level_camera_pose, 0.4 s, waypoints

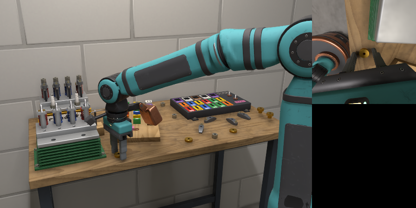R -125 516 919, 0 100 0, -59 0 81, 46. Base. Camera 531, 0 35 94, 100 0 0
R469629480500600500441500581046 B500500500

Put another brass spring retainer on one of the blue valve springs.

R469629480500600500441500581000
